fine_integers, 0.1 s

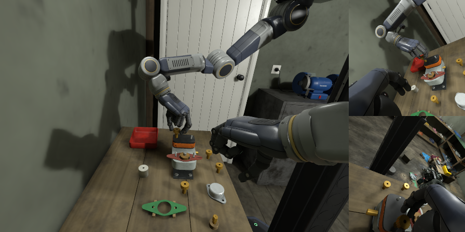R 484 -46 136, 0 0 -100, -92 39 0, 27, tips 15 25 124, 24 68 125, 5 67 125, -10 43 56, -22 42 51. L 397 246 222, 16 -27 -95, -47 82 -31, 55, tips 15 -12 124, 24 -82 125, 6 -82 126, -10 -40 66, -21 -39 60. Base. Camera 534 518 430, -6 -92 -39, -100 4 6
48369,-4602,13650,-17388,26124,-27,2732,1485,2515,12448,2371,6789,12524,525,6706,12495,-1037,4304,5571,-2189,4172,5089,39721,24622,22170,-7800,29202,-4688,5485,1466,-1182,12423,2401,-8151,12520,642,-8183,12556,-962,-4007,6586,-2098,-3880,5972,0,0,0

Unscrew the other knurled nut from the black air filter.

48430,-4584,13639,-17365,26136,-54,2884,1458,2435,12451,2369,6880,12525,522,6781,12497,-1037,4104,5971,-2189,4072,5389,39756,24650,22151,-7801,29208,-4700,5524,1470,-1184,12424,2400,-8170,12521,640,-8195,12555,-967,-4087,6585,-2072,-3885,5979,3,-16,2
